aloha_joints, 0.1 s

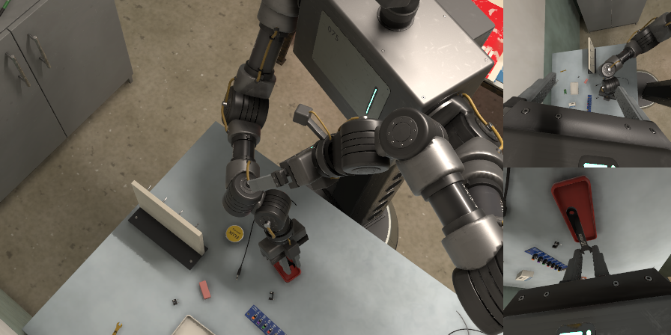R joints 29 -10 -56 77 -70 -54 38, 348 185 862, -2 47 -88, -100 -6 -1, 20. L joints 133 40 -80 143 -66 17 -60, 383 118 1362, 38 -43 -82, -92 -10 -37, 110. Torso joints 874. Camera 691 441 2363, -25 -32 -91, -84 55 3
[2.315, 0.697, -1.390, 2.489, -1.152, 0.300, -1.053, 1.00, 0.502, -0.177, -0.971, 1.349, -1.219, -0.945, 0.667, 0.18, 0.874]

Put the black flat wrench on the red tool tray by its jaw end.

[2.315, 0.697, -1.390, 2.488, -1.152, 0.302, -1.054, 1.00, 0.525, -0.169, -1.015, 1.341, -1.190, -0.917, 0.695, 0.00, 0.874]
